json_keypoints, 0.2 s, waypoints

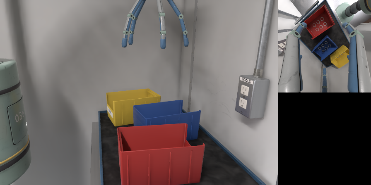R 555 2 1350, 0 0 -100, 0 100 0, 182, tips 0 -100 192, 95 -31 192, 59 81 192, -59 81 192, -95 -31 192. Camera 379 -672 1390, 18 94 -28, 98 -19 0
{"arm": {"points": [555.2, 1.9, 1470.3, 555.5, -99.3, 1350.3, 554.7, 103.0, 1350.3], "thumb": [0.0, -100.1, 191.5], "index": [95.0, -30.9, 191.6], "middle": [58.7, 80.8, 191.6], "ring": [-58.7, 80.8, 191.6], "little": [-95.0, -30.9, 191.6]}}

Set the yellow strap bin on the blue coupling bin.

{"arm": {"points": [553.6, 35.8, 1450.3, 555.7, -65.3, 1330.3, 551.4, 136.9, 1330.3]}}
